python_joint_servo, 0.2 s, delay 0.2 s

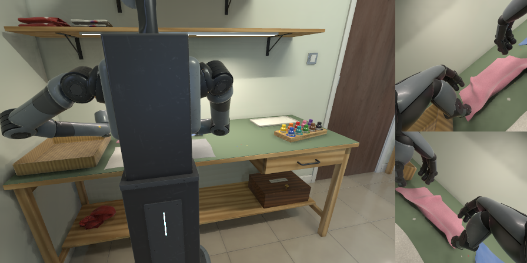R joints 30 21 -63 97 -16 -61 69, 565 66 61, 33 8 -94, 91 23 34, 46, tips 16 15 123, 26 78 125, 6 78 125, -15 78 121. L joints 10 66 -45 113 -7 -37 78, 571 245 61, 34 -5 -94, -93 9 -34, 46, tips 17 -15 124, 26 -78 124, 6 -78 125, -15 -78 121. Torso joints 652. Base. Camera -621 -20 489, 92 -17 -36, -19 -98 -2
right.servo_j([0.526, 0.374, -1.106, 1.701, -0.274, -1.072, 1.205])
right.gripper.move(0.046)
right.move_thumb(0.016, 0.015, 0.123)
right.move_index(0.026, 0.078, 0.125)
right.move_middle(0.006, 0.078, 0.125)
right.move_ring(-0.015, 0.078, 0.121)
left.servo_j([0.183, 1.146, -0.793, 1.973, -0.118, -0.639, 1.360])
left.gripper.move(0.046)
left.move_thumb(0.017, -0.015, 0.124)
left.move_index(0.026, -0.078, 0.124)
left.move_middle(0.006, -0.078, 0.125)
left.move_ring(-0.015, -0.078, 0.121)
torso.move(0.652)
base.move(0.000, 0.000, 0.000)

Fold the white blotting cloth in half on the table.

right.servo_j([0.535, 0.376, -1.096, 1.734, -0.254, -1.103, 1.184])
right.move_thumb(0.016, 0.016, 0.123)
right.move_ring(-0.016, 0.078, 0.121)
left.servo_j([0.202, 1.184, -0.799, 2.008, -0.087, -0.656, 1.367])
left.move_index(0.027, -0.078, 0.125)
left.move_middle(0.006, -0.077, 0.125)
left.move_ring(-0.016, -0.077, 0.121)
